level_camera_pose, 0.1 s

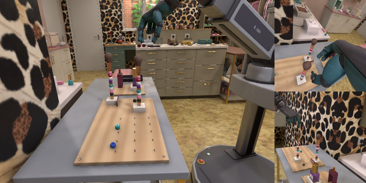R 37 26 627, -21 96 -20, -73 -1 69, 47, tips 15 17 122, 24 78 123, 6 79 123, -9 32 79, -18 32 70. Base. Camera 316, -1 35 94, 100 2 0
R509506407479596480427499569047t500500500i500500500m500500500r500500500l500500500 B500500500

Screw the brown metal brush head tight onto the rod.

R513504408475594477432500573047r500500499l500501501
